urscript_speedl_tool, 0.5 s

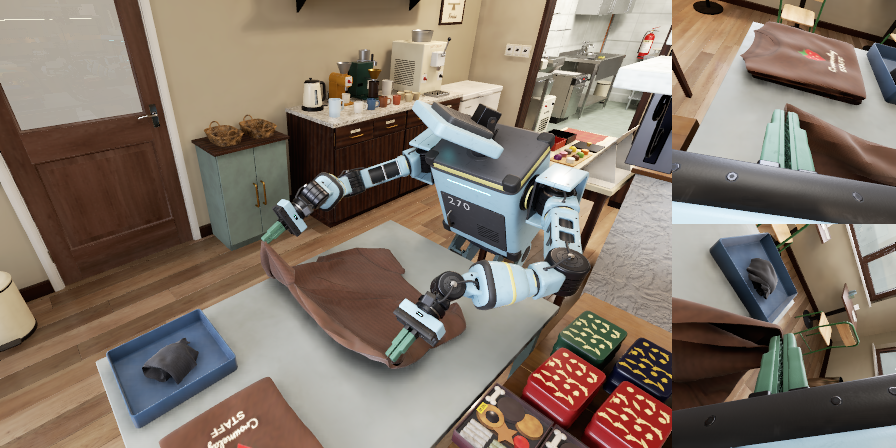R -207 615 937, -68 41 -60, -47 -88 -7, 2. L 132 688 571, -68 46 -58, -65 1 76, 2. Base. Camera 1649, 0 51 86, 100 0 0

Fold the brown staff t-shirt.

speedl(in_tool([0.026, -0.011, -0.004, 0.00, 0.00, 0.00]), a=5) # right
rq_move(255) # right
speedl(in_tool([-0.030, -0.036, 0.097, 0.00, 0.07, 0.00]), a=5) # left
rq_move(252) # left
set_base([0.000, 0.000, 0.000])
